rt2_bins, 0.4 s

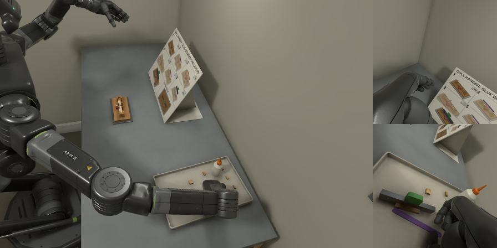R 500 -578 8, 0 0 -100, 51 86 0, 6, tips 17 32 106, 18 62 108, 6 44 74, -10 40 66, -22 39 60. L 542 227 330, 46 -64 -61, -78 -63 7, 96, tips 15 12 123, 21 -106 124, 4 -106 125, -13 -107 122, -28 -104 102. Base. Camera 151 -847 818, 44 55 -71, 84 -54 9

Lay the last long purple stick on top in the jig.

0 128 127 121 128 128 128 239 128 128 128 128 128 128 128 128 128 128 128 128 128 128 128 128 128 128 128 128 128 0 128 128 128 128 128 128 128 128 128 128 128 128 128 128 128 128 128 128
